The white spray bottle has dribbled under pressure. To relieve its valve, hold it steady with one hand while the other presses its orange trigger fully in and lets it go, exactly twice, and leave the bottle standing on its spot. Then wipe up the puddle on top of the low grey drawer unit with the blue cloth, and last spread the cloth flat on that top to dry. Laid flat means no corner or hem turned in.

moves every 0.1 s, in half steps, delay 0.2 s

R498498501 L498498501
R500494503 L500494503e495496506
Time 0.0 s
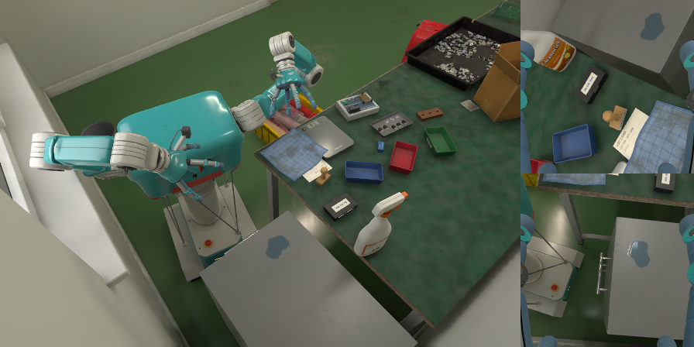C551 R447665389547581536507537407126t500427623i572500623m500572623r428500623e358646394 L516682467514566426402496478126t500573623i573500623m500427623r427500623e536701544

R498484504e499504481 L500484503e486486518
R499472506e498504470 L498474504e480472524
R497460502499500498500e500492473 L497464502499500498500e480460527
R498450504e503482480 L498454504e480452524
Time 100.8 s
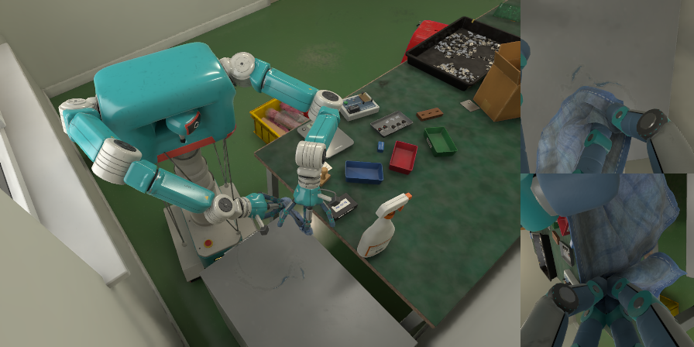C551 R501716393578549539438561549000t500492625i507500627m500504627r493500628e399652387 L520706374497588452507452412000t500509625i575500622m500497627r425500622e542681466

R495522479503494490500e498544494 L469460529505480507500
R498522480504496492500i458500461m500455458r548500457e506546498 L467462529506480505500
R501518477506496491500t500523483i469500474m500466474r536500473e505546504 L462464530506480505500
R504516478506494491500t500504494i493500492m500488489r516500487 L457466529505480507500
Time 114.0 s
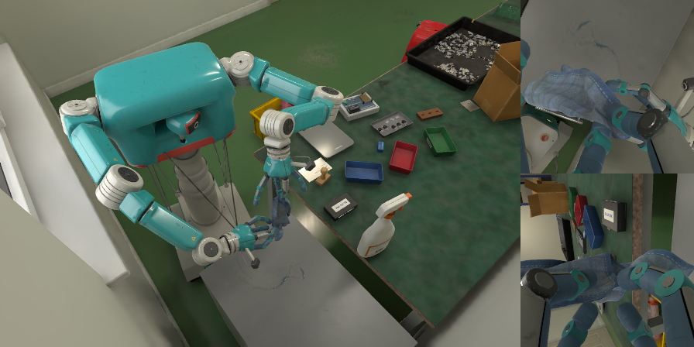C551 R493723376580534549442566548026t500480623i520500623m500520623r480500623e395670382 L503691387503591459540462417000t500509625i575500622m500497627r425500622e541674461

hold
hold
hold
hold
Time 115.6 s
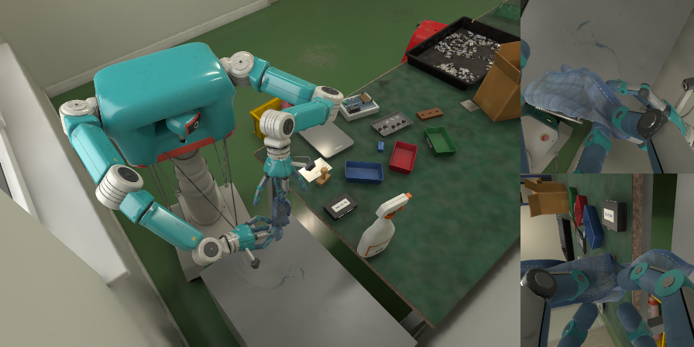C551 R493723376580534549442566548026t500480623i520500623m500520623r480500623e395670382 L503691387503591459540462417000t500509625i575500622m500497627r425500622e541674461

hold
hold
hold
hold
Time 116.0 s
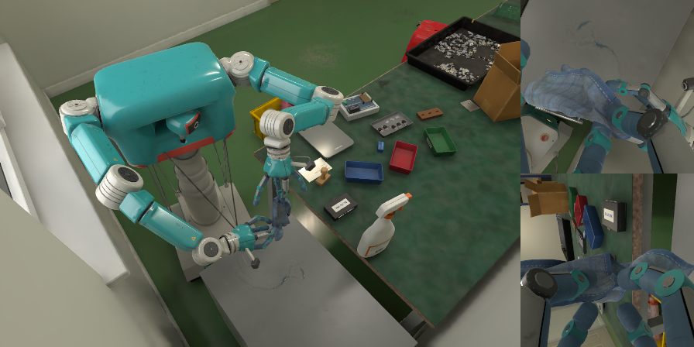C551 R493723376580534549442566548026t500480623i520500623m500520623r480500623e395670382 L503691387503591459540462417000t500509625i575500622m500497626r425500622e541674461

hold
hold
hold
hold
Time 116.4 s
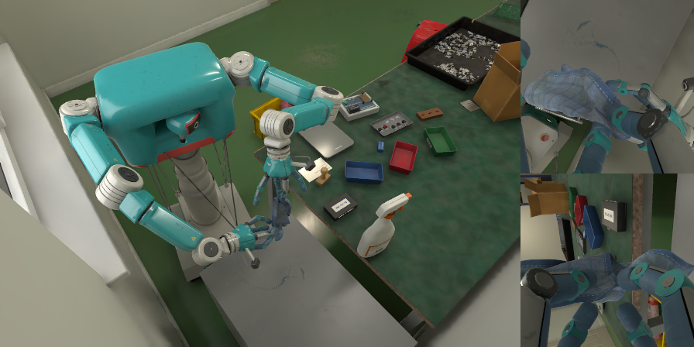C551 R493723376580534549442566548026t500480623i520500623m500520623r480500623e395670382 L503691387503591459540462417000t500509625i575500622m500497626r425500622e541674461

hold
hold
hold
hold
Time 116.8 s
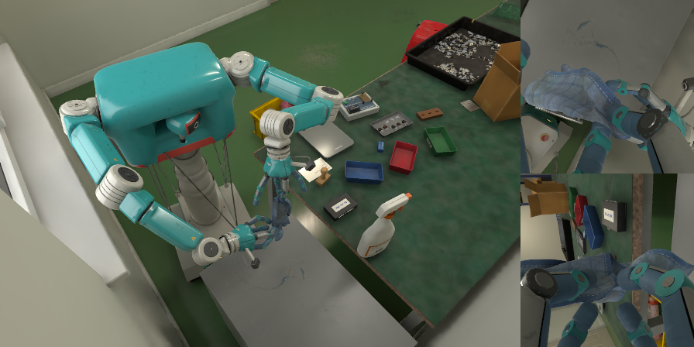C551 R493723376580534549442566548026t500480623i520500623m500520623r480500623e395670382 L503691387503591459540462417000t500509625i575500622m500497626r425500622e541674461

hold
hold
hold
hold
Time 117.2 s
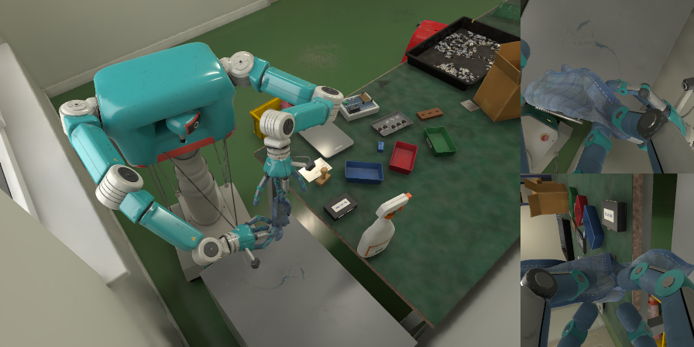C551 R493723376580534549442566548026t500480623i520500623m500520623r480500623e395670382 L503691387503591459540462417000t500509625i575500622m500497626r425500622e541674461

hold
hold
hold
hold
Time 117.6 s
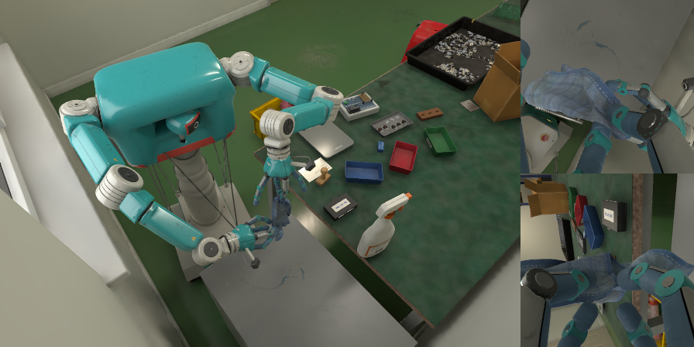C551 R493723376580534549442566548026t500480623i520500623m500520623r480500623e395670382 L503691387503591459540462417000t500509625i575500622m500497626r425500622e541674461

hold
hold
hold
hold
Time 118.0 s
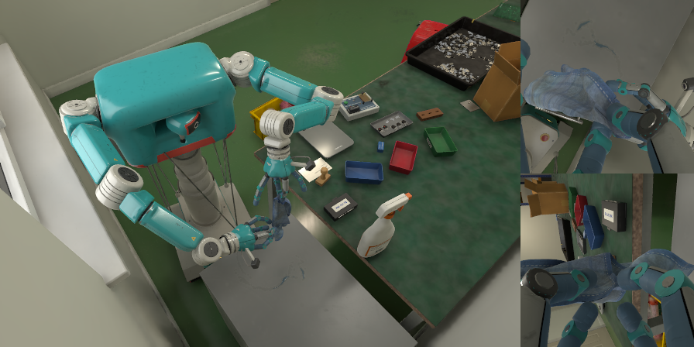C551 R493723376580534549442566548026t500480623i520500623m500520623r480500623e395670382 L503691387503591459540462417000t500509625i575500622m500497626r425500622e541674461

hold
hold
Rt500499500i501500500r499500500
R500498503500504500500t500496500i504500500m500504500r496500500
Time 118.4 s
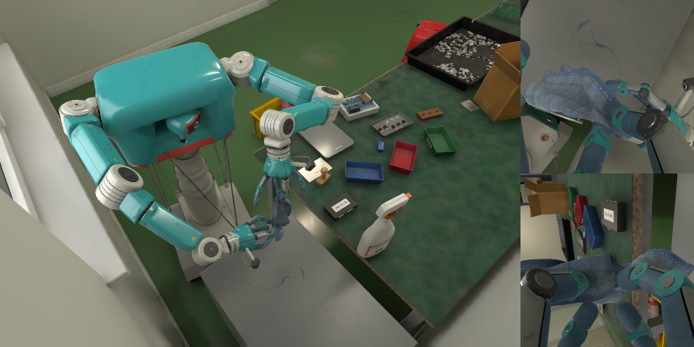C551 R493723376580534549442566548026t500480623i520500623m500520623r480500623e395670382 L503691387503591459540462417000t500509625i575500622m500497626r425500622e541674461

R499500508500508500500t500496500
R498500514500514500500
R497502517499518498500
R496502518500520500500
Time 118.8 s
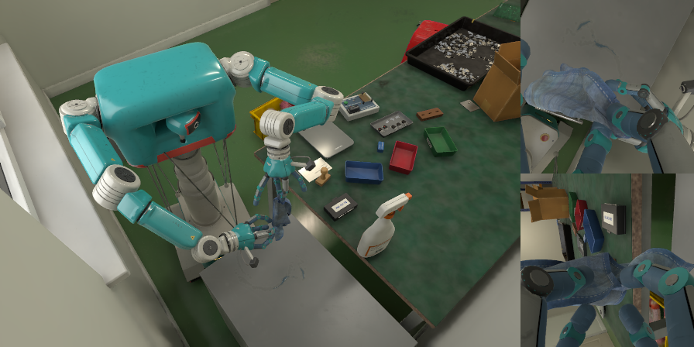C551 R493723378583534544445566552033t500477623i523500623m500523623r477500623e392668380 L503691387503591459540462417000t500509625i575500622m500497626r425500622e541674461

R496504518500520500500
R495502513498516501500
R497498510498510501500e490500493
R499496506e499498498
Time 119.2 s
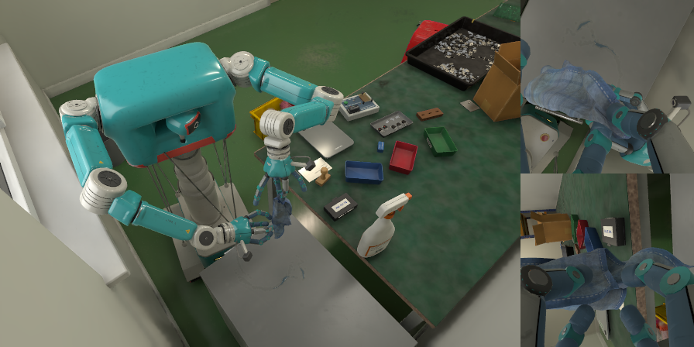C551 R492724381588534532453566559034t500476623i523500623m500524623r477500623e386667376 L503691387503591459540462417000t500509625i575500622m500497626r425500622e541674461

hold
R498498501
hold
hold
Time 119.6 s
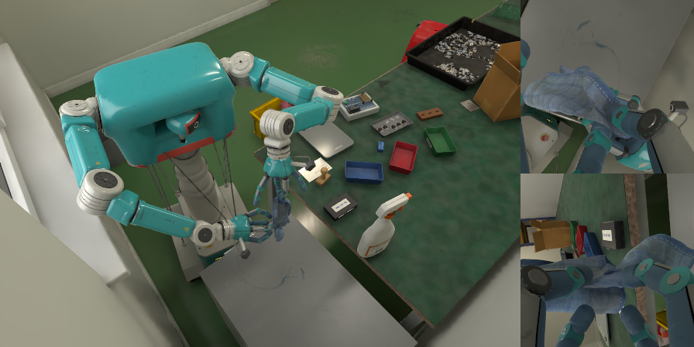C551 R492724381589535530454566559034t500476623i523500623m500524623r476500623e385666376 L503691387503591459540462417000t500509625i575500622m500497626r425500622e541674461

hold
hold
hold
hold
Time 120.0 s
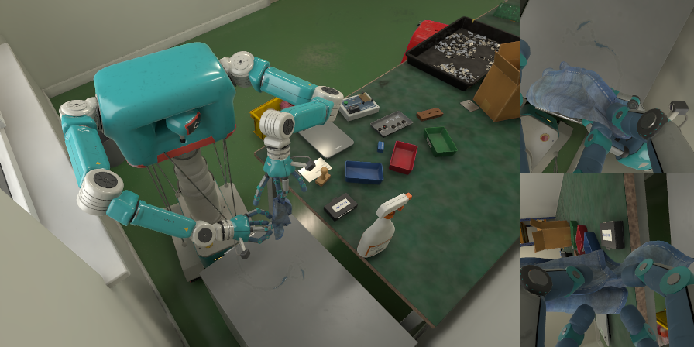C551 R492724381589535530454566559034t500476623i523500623m500524623r476500623e385666376 L503691387503591459540462417000t500509625i575500622m500497626r425500622e541674461

hold
hold
hold
hold
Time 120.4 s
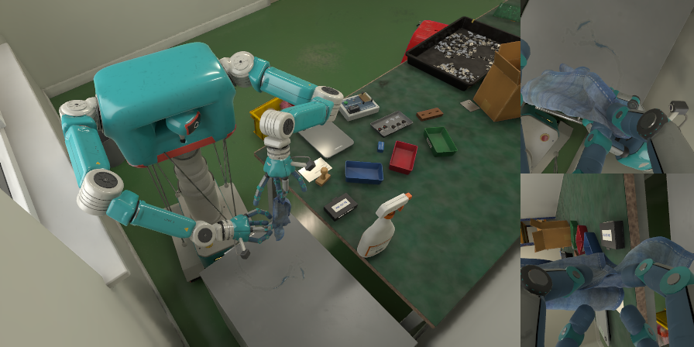C551 R492724381589535530454566559034t500476623i523500623m500524623r476500623e385666376 L503691387503591459540462417000t500509625i575500622m500497626r425500622e541674461

hold
hold
hold
hold
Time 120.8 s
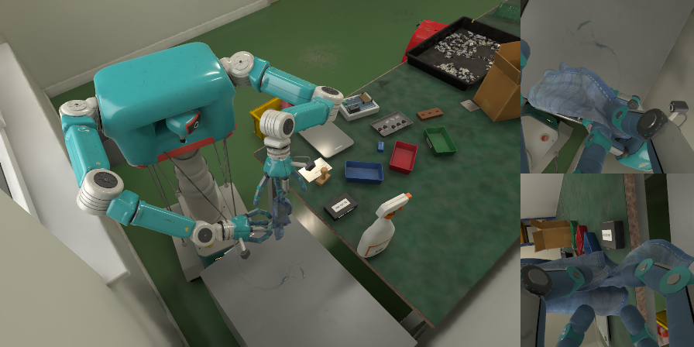C551 R492724381589535530454566559034t500476623i523500623m500524623r476500623e385666376 L503691387503591459540462417000t500509625i575500622m500497626r425500622e541674461

hold
hold
hold
hold
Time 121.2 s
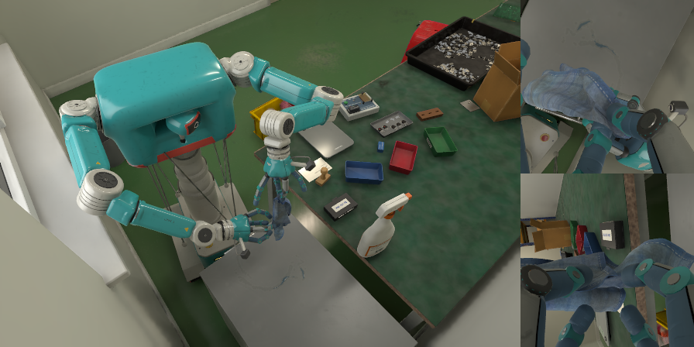C551 R492724381589535530454566559034t500476623i523500623m500524623r476500623e385666376 L503691387503591459540462417000t500509625i575500622m500497626r425500622e541674461

R501498502t500502500i499500500m500499500r501500500
R503500500500496500500t500505500i496500500m500491500r504500500
R506502498500492503500t500505500m500496500
R509500496500490503500t500505500i495500500m500495500r505500500
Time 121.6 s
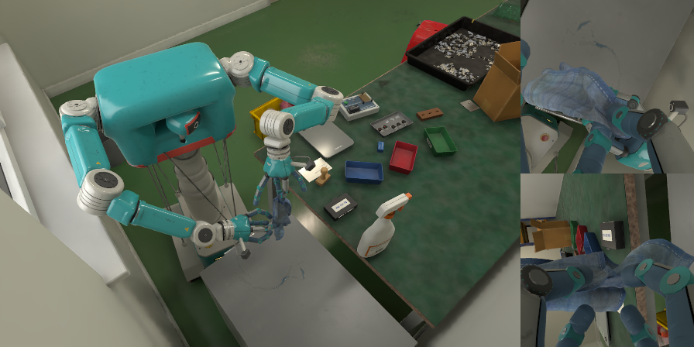C551 R493725381589535531454566559030t500478623i522500623m500522623r477500623e386666377 L503691387503591459540461417000t500509625i575500622m500497626r425500622e541674461

R510500497500490503500t500505500i495500500m500495500r505500500
R509502499500490503500i495500500r505500500
R504500499498492501500t500504498i495500498m500495498r505500498
R503498500498494501500t500511495i485500493m500485493r515500493
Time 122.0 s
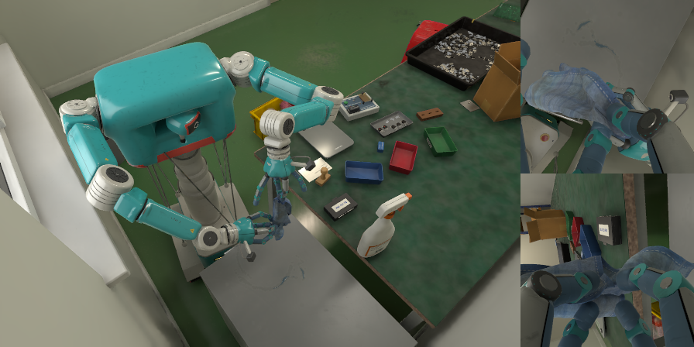C551 R495726380585537538448565555018t500484623i517500623m500516623r483500623e392666380 L503691387503591459540461417000t500509625i575500622m500497626r425500622e541674461

Rt500500501i499500500m500500501r501500500
R501498502t500497502m500503502
Rt500494502r494500503
Rt500504501i498500502m500497501r501500502
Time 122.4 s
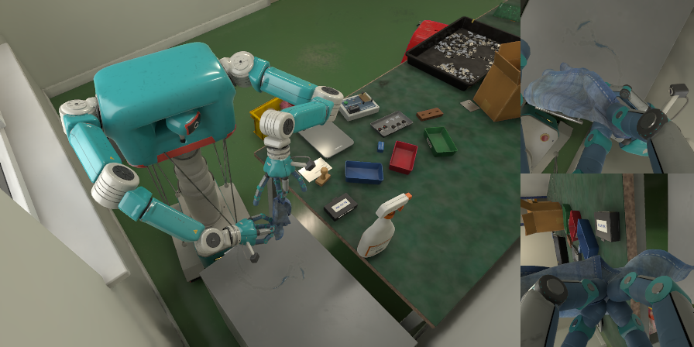C551 R495726380584537540446565553011t500488623i512500621m500511622r488500622e394667381 L503691387503591459540461417000t500509625i575500622m500497626r425500622e541674461

Rt500505500i497500501r503500501
Rt500505500i496500500m500495500r505500500
Rt500506500i494500500m500494500r506500500
Rt500505500m500495500r506500500
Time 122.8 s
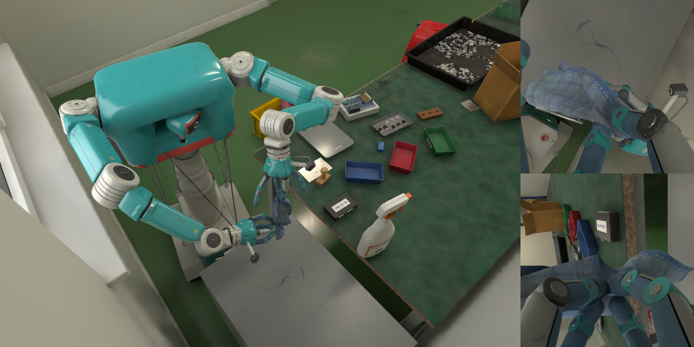C551 R495726380584537540446565553005t500491623i510500623m500509623r489500623e394667381 L503691387503591459540462417000t500509625i575500622m500497626r425500622e541674461

Rt500506500i494500500m500494500r506500500
Rt500508499i492500501m500492501r509500500
Rt500509498i491500501m500492500r511500500
Rt500506497i490500499m500492499r511500498
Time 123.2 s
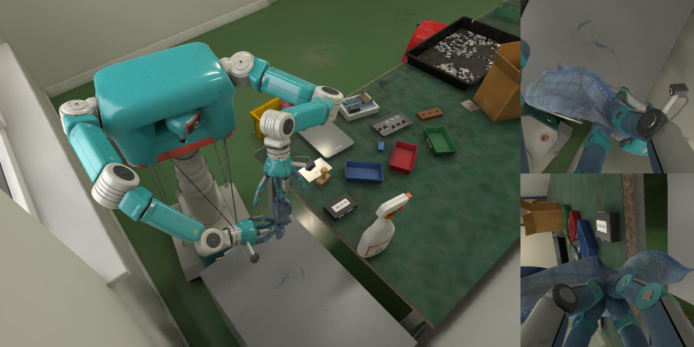C551 R495726380584537540446565553000t500493626i507500627m500506627r490500627e394667381 L503691387503591459540462417000t500509625i575500622m500497626r425500622e541674461

Rt500518489i476500486m500476487r526500485
Rt500528480i461500471m500460471r541500469
Rt500534472i453500455m500452456r548500454
Ri454500456r547500455
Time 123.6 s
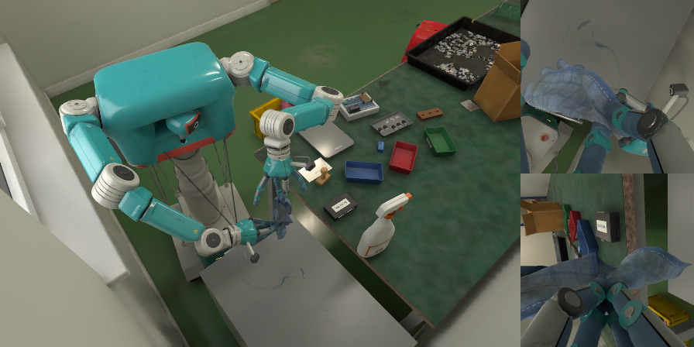C551 R495726380584537540446565553000t500494625i505500627m500505627r493500628e394667381 L503691387503591459540462417000t500509625i575500622m500497626r425500622e541674461

hold
hold
hold
hold
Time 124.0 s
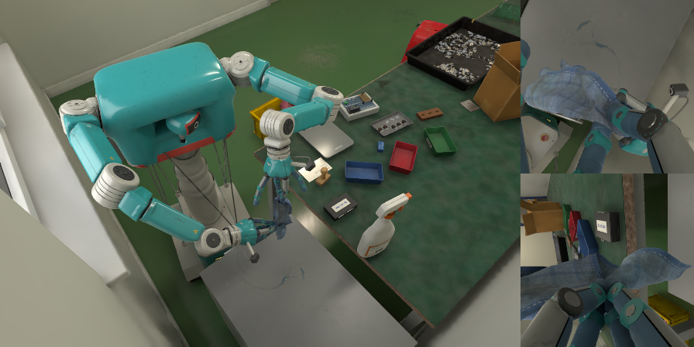C551 R495726380584537540446565553000t500494625i505500627m500504627r493500628e394667381 L503691387503591459540462417000t500509625i575500622m500497626r425500622e541674461

hold
hold
hold
hold
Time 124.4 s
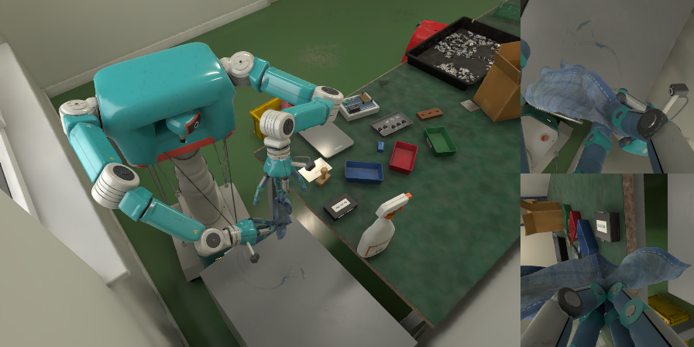C551 R495726380584537540446565553000t500494625i505500627m500504627r493500628e394667381 L503691387503591459540462417000t500509625i575500622m500497626r425500622e541674461

hold
hold
hold
hold
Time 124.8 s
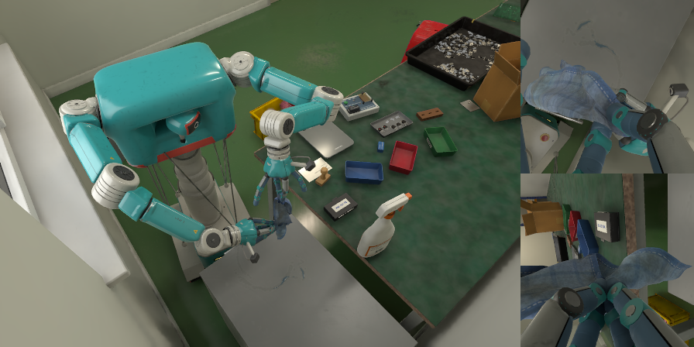C551 R495726380584537540446565553000t500494625i505500627m500504627r493500628e394667381 L503691387503591459540462417000t500509625i575500622m500497626r425500622e541674461

hold
R498496504498500501500 L504498499500502500500
R499496506 L509500496499504498500
R500494510498500504500 L514504492498508497500
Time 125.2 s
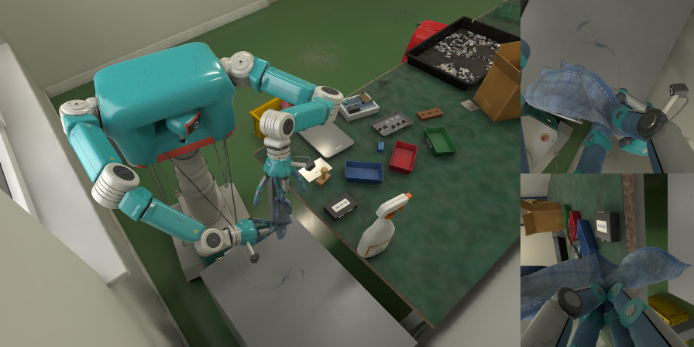C551 R495726380584538540445565553000t500494625i505500627m500504627r493500628e394667381 L503692387503591459540462417000t500509625i575500622m500497626r425500622e541674461

R499492516498500504500 L522508489498510497500
R500490517496500505500 L527510486496512498500
R500488520497500507500 L529512482495514496500
R500486520497500507500 L529514482497514495500
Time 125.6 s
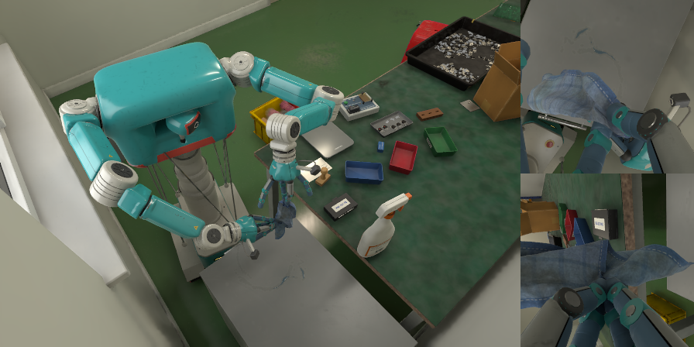C551 R495725383582541539444564552000t500494625i505500627m500504627r493500628e394663381 L508694384502590457533459415000t500509625i575500622m500497626r425500622e542675463

R498488518 L526512484498512497500
R499490513498500504500 L517508490498508497500
R499492508 L511504495498506497500
R499494506 L505500497
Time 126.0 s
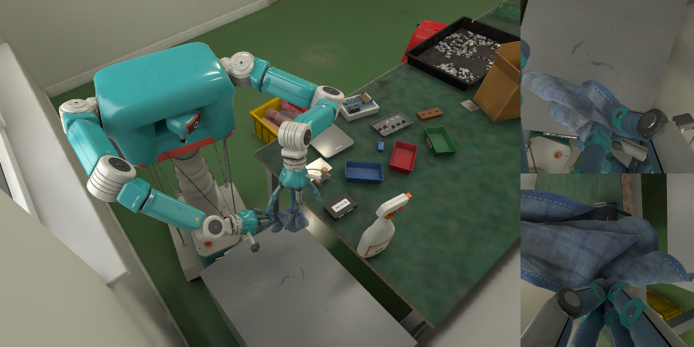C551 R495723386581545538441563551000t500494625i505500627m500504627r493500628e394659382 L513697380500590456524457413000t500509625i575500622m500497626r425500622e542676465

R500496503
hold
hold
hold
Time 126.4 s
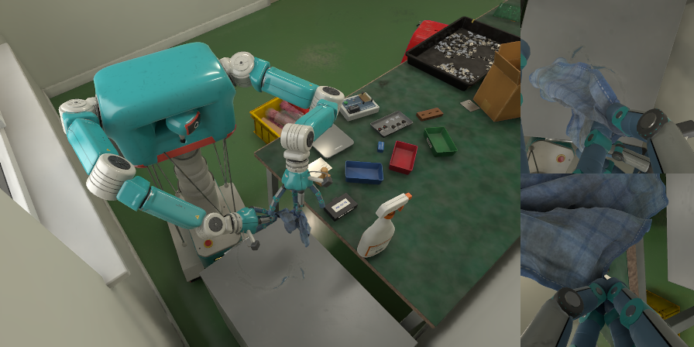C551 R495723387581545538441563551000t500494625i505500627m500504627r493500628e394658382 L514697379500589455523456413000t500509625i575500622m500497626r425500622e542676465

hold
hold
hold
hold
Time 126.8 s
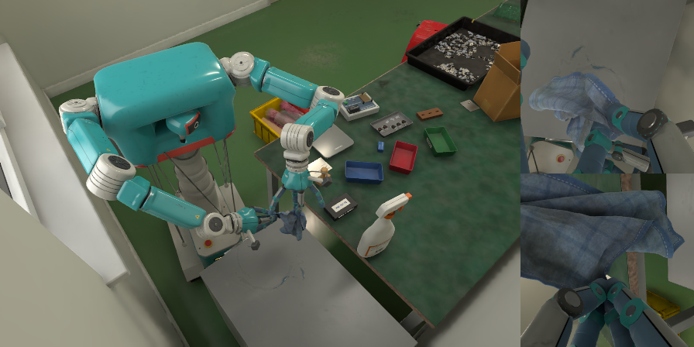C551 R495723387581545538441563551000t500494625i505500627m500504627r493500628e394658382 L514697379500589455523456413000t500509625i575500622m500497626r425500622e542676465

hold
hold
hold
hold
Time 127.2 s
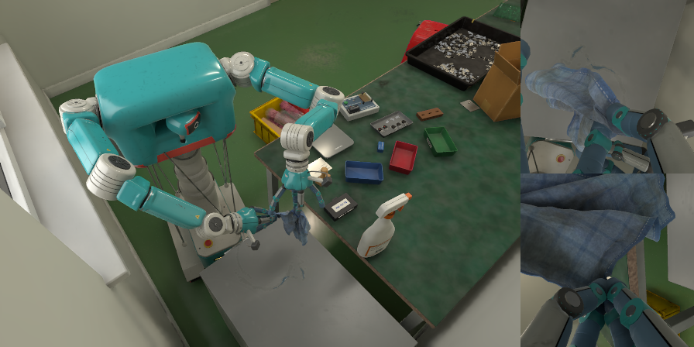C551 R495723387581545538441563551000t500494625i505500627m500504627r493500628e394658382 L514697379500589455523456413000t500509625i575500622m500497626r425500622e542676465

hold
hold
hold
hold
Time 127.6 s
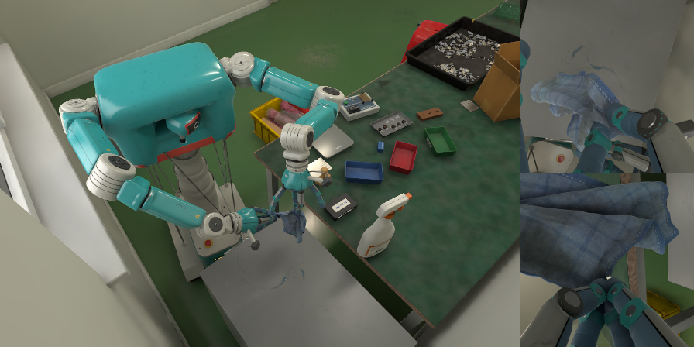C551 R495723387581545538441563551000t500494625i505500627m500504627r493500628e394658382 L514697379500589455523456413000t500509625i575500622m500497626r425500622e542676465

hold
hold
hold
hold
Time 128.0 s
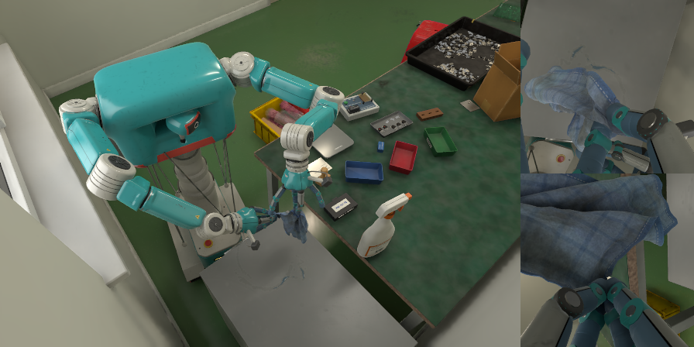C551 R495723387581545538441563551000t500494625i505500627m500504627r493500628e394658382 L514697379500589455523456413000t500509625i575500622m500497626r425500622e542676465

hold
hold
hold
hold
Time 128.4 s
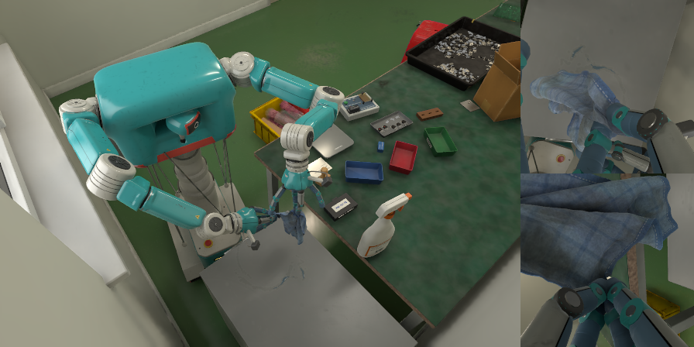C551 R495723387581545538441563551000t500494625i505500627m500504627r493500628e394658382 L514697379500589455523456413000t500509625i575500622m500497626r425500622e542676465

hold
hold
hold
hold
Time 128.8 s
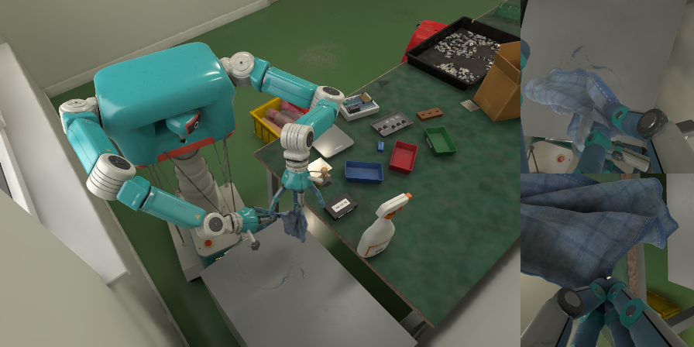C551 R495723387581545538441563551000t500494625i505500627m500504627r493500628e394658382 L514697379500589455523456413000t500509625i575500622m500497626r425500622e542676465

hold
hold
hold
hold
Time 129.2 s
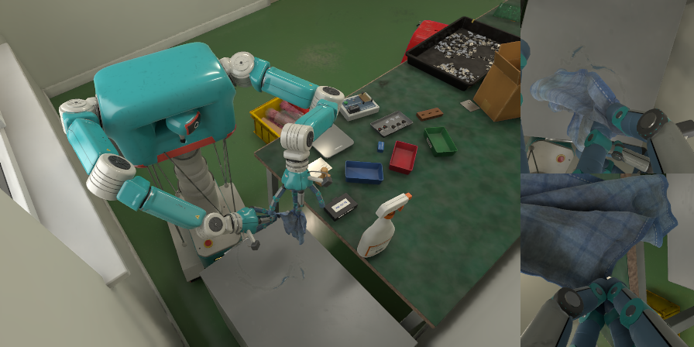C551 R495723387581545538441563551000t500494625i505500627m500504627r493500628e394658382 L514697379500589455523456413000t500509625i575500622m500497626r425500622e542676465

hold
hold
hold
hold
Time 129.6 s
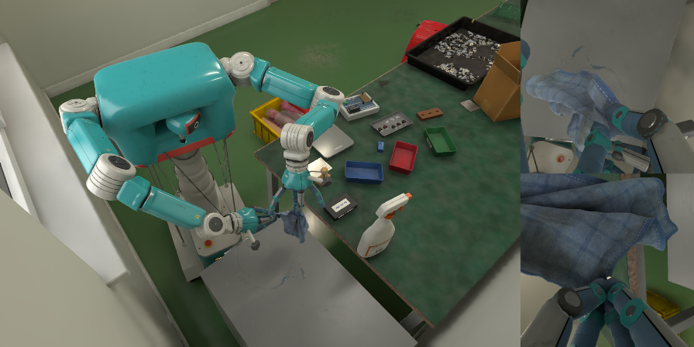C551 R495723387581545538441563551000t500494625i505500627m500504627r493500628e394658382 L514697379500589455523456413000t500509625i575500622m500497626r425500622e542676465

hold
hold
hold
hold
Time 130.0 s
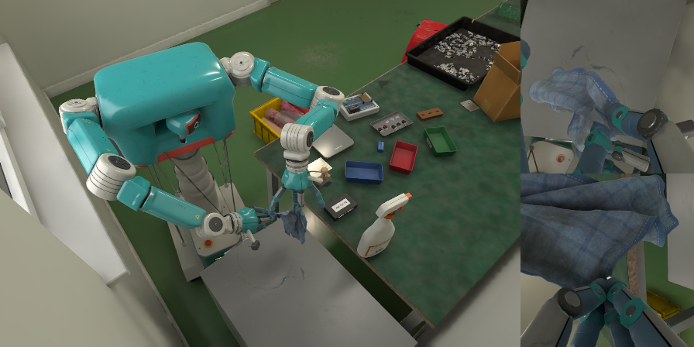C551 R495723387581545538441563551000t500494625i505500627m500504627r493500628e394658382 L514697379500589455523456413000t500509625i575500622m500497626r425500622e542676465

hold
hold
hold
hold
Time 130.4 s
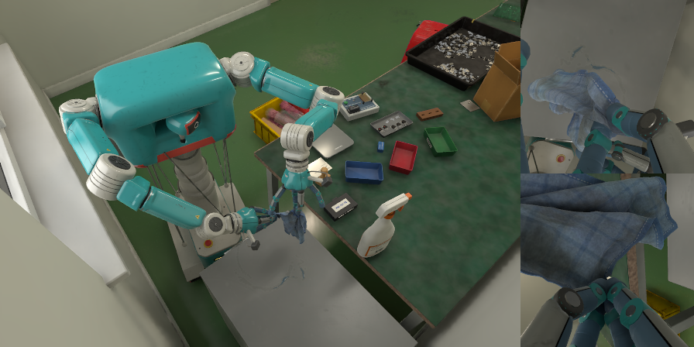C551 R495723387581545538441563551000t500494625i505500627m500504627r493500628e394658382 L514697379500589455523456413000t500509625i575500622m500497626r425500622e542676465

hold
hold
hold
Re491508494
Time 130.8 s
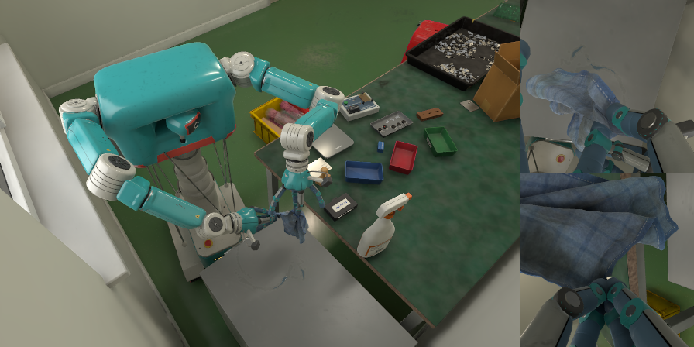C551 R495723387581545538441563551000t500494625i505500627m500504627r493500628e394658382 L514697379500589455523456413000t500509625i575500622m500497626r425500622e542676465

R500496503e484520487
Re482524486
Re482522488
Re483522490
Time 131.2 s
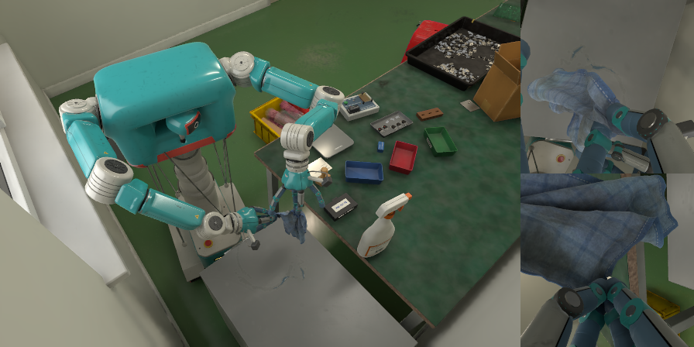C551 R495723387580545538441563551000t500494625i505500627m500504627r493500628e392661380 L514697379500589455523456413000t500509625i575500622m500497626r425500622e542676465

Re487520492 L500496503
R500496503 L501500502
R501492504e495508496 L503502498500502500500
R503488508498500501500 L507506493499506498500
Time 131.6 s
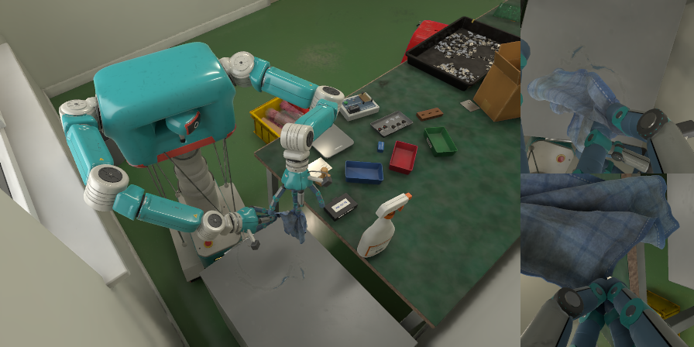C551 R495723387580546538441562551000t500494625i505500627m500504627r493500628e389665378 L515698379500589455523456413000t500509625i575500622m500497626r425500622e542676465

R504486512 L510512490497508500500
R506482518498502504500 L515518487496510498500
R508478521497502507500 L518522484497512495500
R511476519496500505500 L517524483497514495500
